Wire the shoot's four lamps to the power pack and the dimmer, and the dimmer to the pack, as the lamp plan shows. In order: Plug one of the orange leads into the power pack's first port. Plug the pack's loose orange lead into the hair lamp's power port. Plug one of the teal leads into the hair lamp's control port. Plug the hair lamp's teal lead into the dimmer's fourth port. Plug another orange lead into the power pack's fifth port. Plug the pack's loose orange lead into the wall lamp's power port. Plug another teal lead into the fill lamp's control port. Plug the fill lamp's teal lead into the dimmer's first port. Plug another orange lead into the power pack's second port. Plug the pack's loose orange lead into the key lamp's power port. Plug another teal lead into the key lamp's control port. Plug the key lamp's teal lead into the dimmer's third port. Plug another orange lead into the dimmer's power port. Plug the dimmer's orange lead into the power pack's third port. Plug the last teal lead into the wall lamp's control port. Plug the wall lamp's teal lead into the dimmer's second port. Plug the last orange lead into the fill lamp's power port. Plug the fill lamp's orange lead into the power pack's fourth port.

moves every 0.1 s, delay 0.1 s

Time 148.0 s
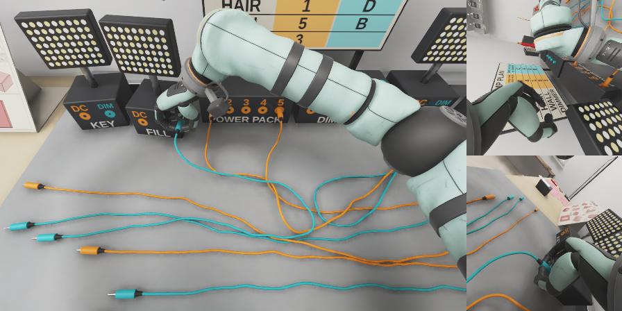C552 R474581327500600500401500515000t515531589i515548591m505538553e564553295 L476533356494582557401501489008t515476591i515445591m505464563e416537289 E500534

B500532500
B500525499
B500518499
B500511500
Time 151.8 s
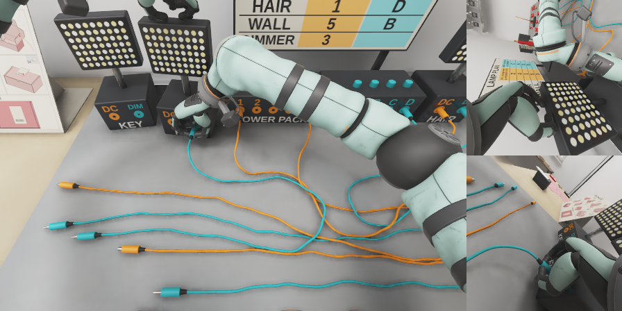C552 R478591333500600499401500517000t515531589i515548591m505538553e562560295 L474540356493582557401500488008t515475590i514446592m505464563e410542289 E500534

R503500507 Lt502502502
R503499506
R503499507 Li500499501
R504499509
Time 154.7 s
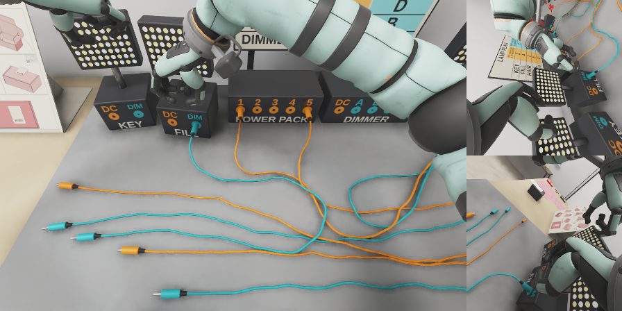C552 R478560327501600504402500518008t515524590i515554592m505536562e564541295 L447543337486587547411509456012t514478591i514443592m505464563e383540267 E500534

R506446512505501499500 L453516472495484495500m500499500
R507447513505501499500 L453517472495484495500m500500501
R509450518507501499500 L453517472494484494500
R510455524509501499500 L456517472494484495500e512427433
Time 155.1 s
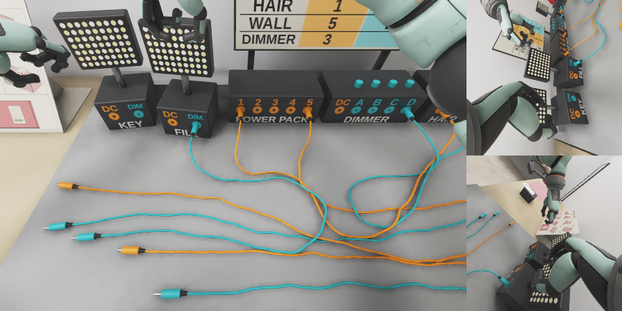C552 R481537333502599510402500518008t515524590i515554592m505536562e559525293 L426551325484592537425513435010t514476591i515444592m505463562e370533240 E500534

R514463532512502498500 L456516472495484496500e524434446
R517475540515503497500 L453514472496484495500
R517494545516503496500 L452515473495484494500
R515511545517502496500 L452516473495483494500
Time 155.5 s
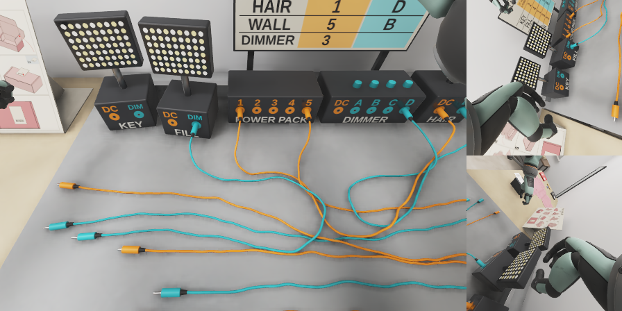C552 R486521348505596526402500521008t515524590i515554592m505536562e550515290 L405559314484595526444513418010t514476591i515444592m505463563e378506215 E500534

R514528538515502497500 L453516473495484495500
R512540529512502498500 L454516472495484495500
R510547521509501498500 L455516472494484495500
R507550515506501499500e516532508 L454516472494484495500e499507488
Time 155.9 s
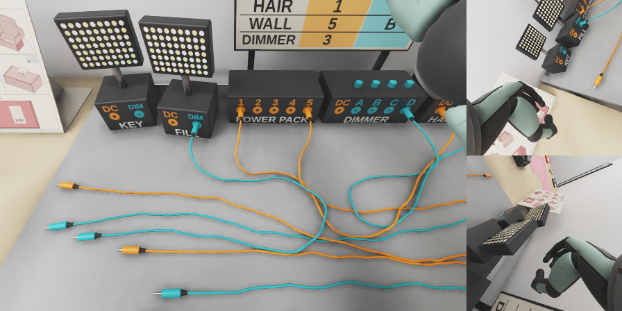C552 R492532366511589544403500523008t515524590i515554592m505536562e553523292 L384567301489598516467512406010t514476591i515444592m505463563e382504203 E500534

R505551512505501499500e514531506 L454516472495484495500e497508490
R505551511505501499500e511532504 L454516472495484496500
R505548510504500500500 L455515473494485496500e496508497
R506545510504500500500 L459514475495486496500e494511498
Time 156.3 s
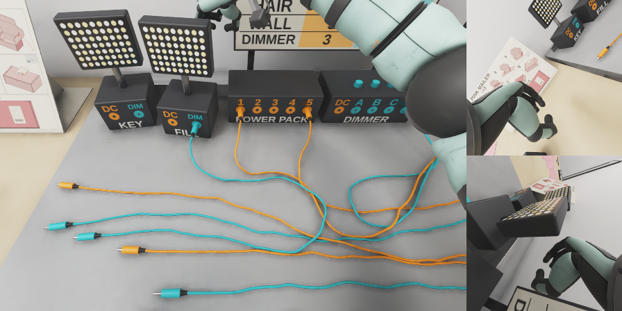C552 R494554372514585552403500525008t515524590i515554592m505536562e560536295 L363575289494600507492507401010t514476591i515444592m505463563e382507197 E500534

R505535508503500499500 L468511481496489497500
R503523504502500500500 L478507487497492498500
R502511501 L489503493498496499500
hold
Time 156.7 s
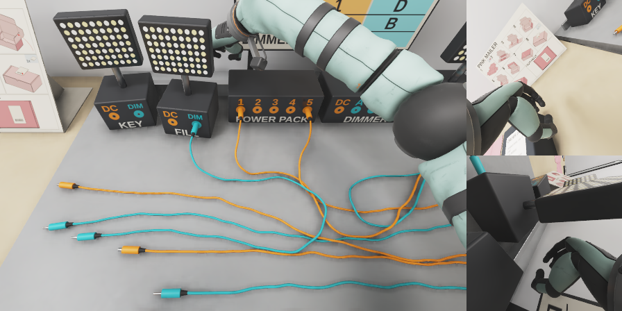C552 R496570376514582555403500525008t515524590i515554592m505536562e562546295 L349581280500600501510501401010t514476591i515444592m505463563e380510195 E500534

R501499498
hold
hold
R501498499
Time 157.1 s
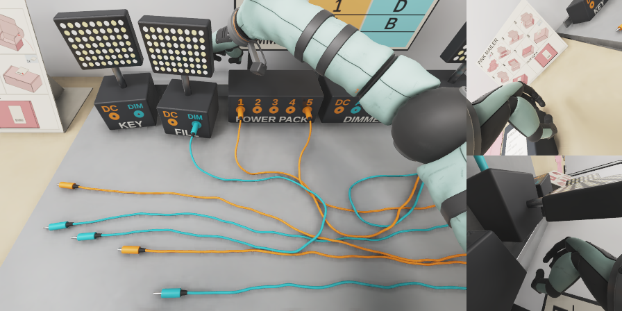C552 R496572377514582555403499525008t515524590i515554592m505536562e562547296 L348581280500600500511500401010t514476591i515444592m505463563e380510195 E500534

hold
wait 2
L500498500 B500498500
B500491500
B500480501
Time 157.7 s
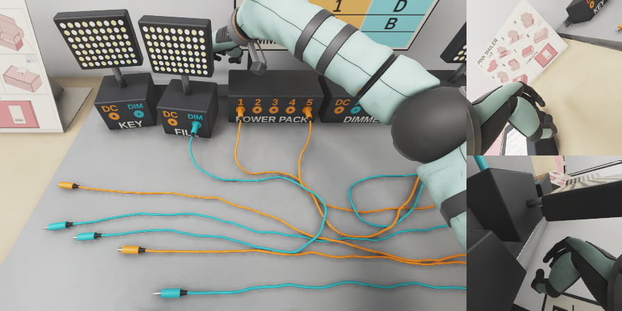C552 R496571377514582555403500525008t515524590i515554592m505536562e562547296 L348581280500600500511500401010t514476591i515444592m505463563e380510196 E500534

B501469501
B501459501
R504499499500500500500 L504496499 B501451501
B501445502
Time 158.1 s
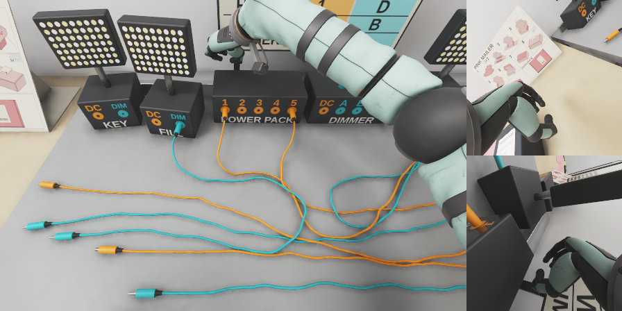C552 R497571377514582555403500525008t515524590i515554592m505536562e563547295 L349581280500600500511500401010t514476591i515444592m505463563e381510196 E500534

B501440502
R500498498 L500499499 B500436502
B501434502
B501434502
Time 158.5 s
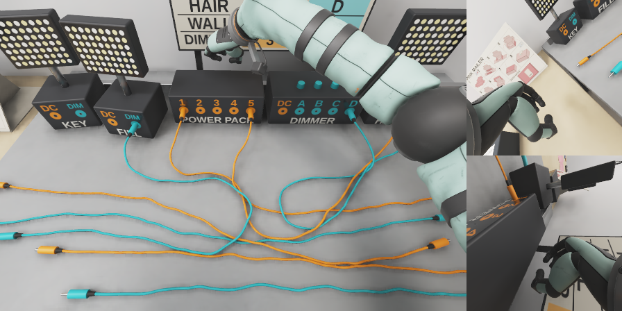C552 R496572377514582555403500525008t515524590i515554592m505536562e562547295 L348581280500600500511500401010t514476591i515444592m505463563e380510195 E500534

B501437502
B501442501
B501447501
R499498498 B501454501
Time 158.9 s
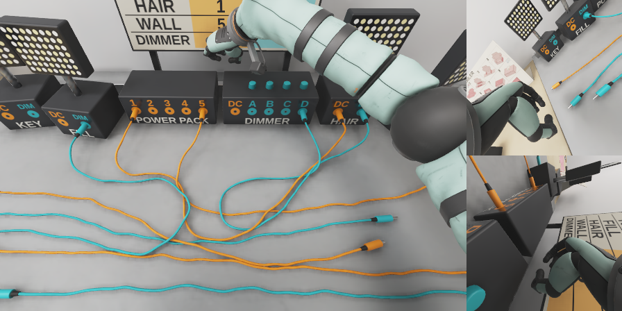C552 R495572377514582555403500525008t515524590i515554592m505536562e560547296 L347581280500600500511500401010t514476591i515444592m505463563e379510196 E500534

B500463501
B500473501
B500484501
hold
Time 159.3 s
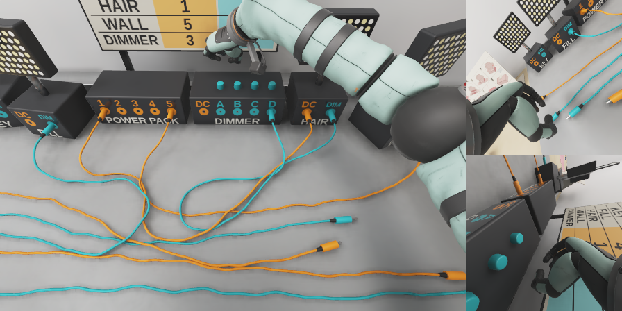C552 R495571377514582555403499525008t515524590i515554592m505536562e560547296 L347580280499600500511500401010t514476591i515444592m505463563e378510196 E500534

hold
hold
hold
hold
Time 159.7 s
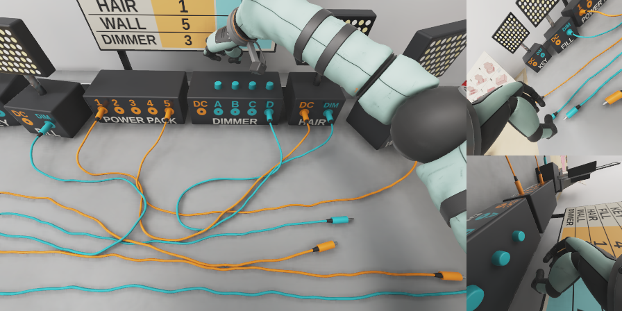C552 R496571377514582555403500525008t515524590i515554592m505536562e562547296 L348582280500600500511500401010t514476591i515444592m505463563e380510196 E500534

hold
hold
hold
L506508501500501500500
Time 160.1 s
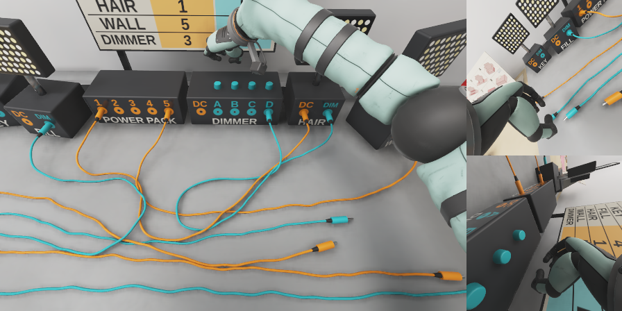C552 R496571377514582555403500525008t515524590i515554592m505536562e561547296 L348581280500600500511500401010t514476591i515444592m505463563e379510196 E500534

L512518503500502500500
L514526504500503500500
L515531504500503500500
L510528502500502500500
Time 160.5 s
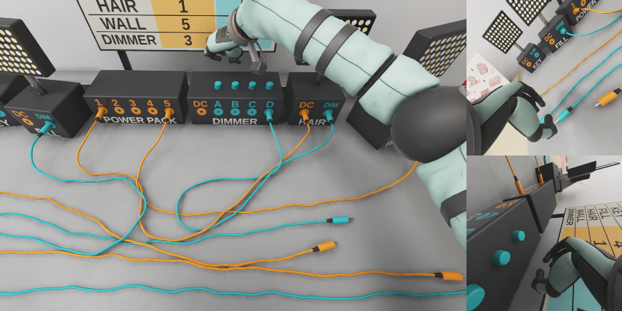C552 R496571377514582555403500525008t515524590i515554592m505536562e562547296 L352589282500600500508500400010t514476591i515444592m505463563e378512198 E500534

L505523500
L503516499
L502510499
L501504499
